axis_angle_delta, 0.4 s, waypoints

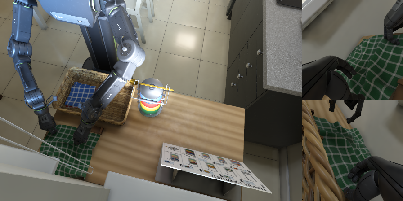R 624 24 12, 4 3 -100, 84 53 5, 20, tips 13 25 103, 20 58 105, 5 57 104, -8 34 52, -17 33 47. L 650 204 71, 5 -2 -100, -91 42 -5, 43, tips 12 -11 104, 20 -67 106, 5 -68 106, -8 -34 55, -18 -33 50. Base. Camera 837 546 1069, -42 -5 -91, -22 97 4

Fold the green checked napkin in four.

right position: 0.0 -0.1 -0.1; rotation: 0.40 -0.92 -0.06 0.1; gripper: 0.9; thumb: 0.0 0.5 0.0; index: 0.0 -0.6 -0.1; middle: 0.0 -0.5 0.0; ring: 0.0 0.1 -0.4; little: 0.0 0.1 -0.3
left position: 0.0 0.0 0.0; gripper: 4.4; thumb: 0.0 0.0 0.0; index: 0.0 0.0 0.0; middle: 0.0 0.0 0.0; ring: 0.0 0.0 0.0; little: 0.0 0.0 -0.1
base: 0.0 -0.1 0.0
